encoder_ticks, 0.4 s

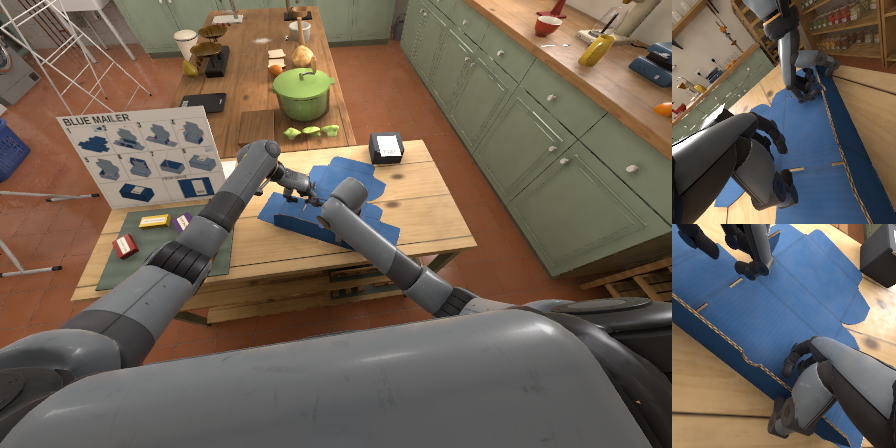R joints 11 13 -37 100 11 -98 66, 450 -72 795, -46 21 -86, 78 -36 -51, 17, tips 18 20 107, 26 63 106, 6 44 75, -13 40 66. L joints 41 15 -28 63 68 -76 -68, 600 41 820, 0 -4 -100, 6 100 -4, 12, tips 17 -25 108, 25 -63 109, 6 -44 75, -13 -40 67. Torso joints 708. Head -8 59. Camera 114 -8 1447, 51 -7 -85, -14 -99 0
2178,2195,1627,3183,2178,936,2800,17,18,20,107,26,63,106,6,44,75,-13,40,66,2513,2217,1725,2764,2821,1178,1270,12,17,-25,108,25,-63,109,6,-44,75,-13,-40,67,708,1957,2717

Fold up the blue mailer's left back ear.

2179,2194,1626,3182,2176,937,2801,27,17,20,108,27,82,111,6,44,75,-13,40,67,2517,2214,1725,2756,2823,1178,1268,2,17,-31,107,25,-55,109,6,-44,75,-13,-41,67,707,1957,2717
